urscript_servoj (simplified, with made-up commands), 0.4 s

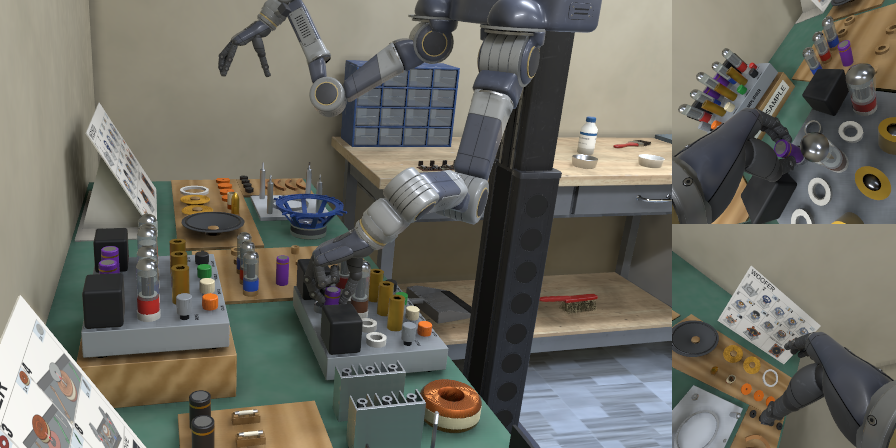R joints 11 63 23 89 -4 -115 -32, 540 -376 375, 0 0 -100, 100 0 0, 96, tips 15 -12 123, 21 106 124, 4 106 125, -13 107 122, -28 104 102. L joints 41 34 7 67 34 -91 -75, 488 455 96, 3 -1 -100, -86 50 -3, 19, tips 15 -31 124, 24 -64 125, 7 -65 125, -10 -43 56, -22 -42 51. Torso joints 694. Base. Camera 774 1481 595, -25 -91 -33, -97 25 6
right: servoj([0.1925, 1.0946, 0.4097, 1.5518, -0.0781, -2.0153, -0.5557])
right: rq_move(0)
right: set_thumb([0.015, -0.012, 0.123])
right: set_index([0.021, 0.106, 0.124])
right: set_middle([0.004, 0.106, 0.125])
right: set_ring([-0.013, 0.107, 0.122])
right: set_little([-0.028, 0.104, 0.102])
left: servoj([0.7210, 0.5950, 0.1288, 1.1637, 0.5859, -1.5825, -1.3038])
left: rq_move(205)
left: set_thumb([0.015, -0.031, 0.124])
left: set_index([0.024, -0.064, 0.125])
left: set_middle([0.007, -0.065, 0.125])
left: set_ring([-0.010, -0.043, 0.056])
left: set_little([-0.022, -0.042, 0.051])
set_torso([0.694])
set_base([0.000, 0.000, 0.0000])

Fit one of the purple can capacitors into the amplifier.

left: servoj([0.7222, 0.5941, 0.1276, 1.1455, 0.5876, -1.5726, -1.3208])
left: rq_move(195)
left: set_thumb([0.015, -0.028, 0.124])
left: set_index([0.024, -0.067, 0.125])
left: set_middle([0.007, -0.067, 0.125])
left: set_ring([-0.010, -0.042, 0.056])
left: set_little([-0.021, -0.042, 0.051])
set_base([0.000, 0.000, -0.0004])
